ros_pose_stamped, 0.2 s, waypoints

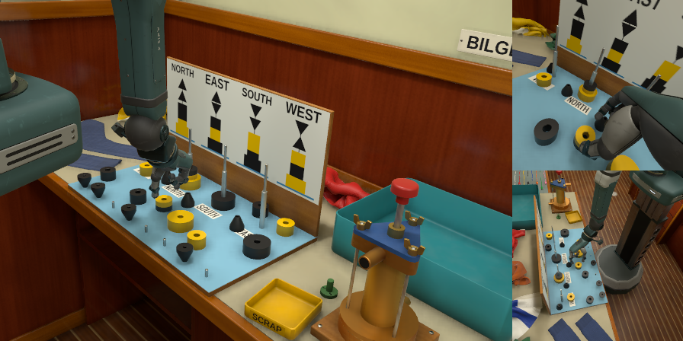R 583 105 884, 10 33 -94, 96 -29 1, 28, tips 15 17 124, 15 77 126, 7 43 74. Camera -267 -483 1400, 83 37 -41, 43 -90 6
pose: {position: {x: 0.5831, y: 0.1052, z: 0.8845}, orientation: {x: -0.789, y: -0.589, z: -0.143, w: 0.103}}
gripper: {position: 0.0282}
thumb: {thumb_x: 0.0151, thumb_y: 0.0169, thumb_z: 0.1245}
index: {index_x: 0.0152, index_y: 0.0769, index_z: 0.1255}
middle: {middle_x: 0.0066, middle_y: 0.0432, middle_z: 0.0738}

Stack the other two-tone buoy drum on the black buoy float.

pose: {position: {x: 0.5841, y: 0.1111, z: 0.8840}, orientation: {x: -0.784, y: -0.595, z: -0.140, w: 0.107}}
gripper: {position: 0.0284}
thumb: {thumb_x: 0.0153, thumb_y: 0.0167, thumb_z: 0.1245}
index: {index_x: 0.0152, index_y: 0.0773, index_z: 0.1255}
middle: {middle_x: 0.0066, middle_y: 0.0432, middle_z: 0.0739}
